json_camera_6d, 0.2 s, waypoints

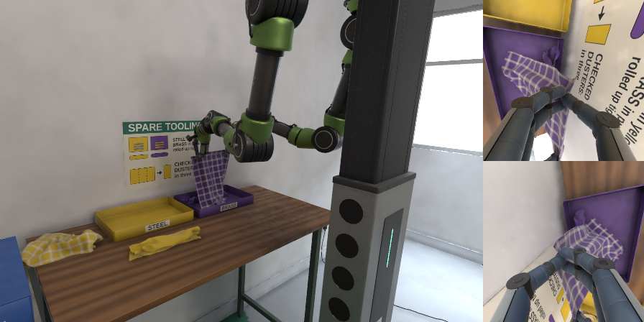R -68 -53 1430, -43 79 44, 51 61 -60, 0, tips 0 -6 144, 12 4 146, -12 4 146. L -198 -29 1314, -24 77 60, -61 -60 52, 0, tips 0 7 145, 12 -6 147, -12 -4 147. Base. Camera 1344, 4 -98 -21
{"right": {"position": [-0.068, -0.053, 1.430], "rotation": [0.744, 0.041, 0.667, 0.508, 0.614, -0.604], "gripper": 0.000, "thumb": [0.000, -0.006, 0.144], "index": [0.012, 0.004, 0.146], "middle": [-0.012, 0.004, 0.146]}, "left": {"position": [-0.198, -0.029, 1.314], "rotation": [-0.752, 0.238, -0.615, -0.613, -0.597, 0.517], "gripper": 0.000, "thumb": [0.000, 0.007, 0.145], "index": [0.012, -0.006, 0.147], "middle": [-0.012, -0.004, 0.147]}, "base": [0.000, 0.000, 0.000]}

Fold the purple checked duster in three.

{"right": {"position": [-0.084, -0.041, 1.451], "rotation": [0.745, 0.047, 0.666, 0.513, 0.598, -0.616], "gripper": 0.000, "thumb": [0.000, 0.017, 0.131], "index": [0.012, -0.015, 0.136], "middle": [-0.012, -0.015, 0.136]}, "left": {"position": [-0.214, -0.018, 1.334], "rotation": [-0.751, 0.234, -0.618, -0.616, -0.586, 0.526], "gripper": 0.000, "thumb": [0.000, -0.019, 0.130], "index": [0.012, 0.015, 0.136], "middle": [-0.012, 0.015, 0.136]}, "base": [0.000, 0.000, 0.000]}
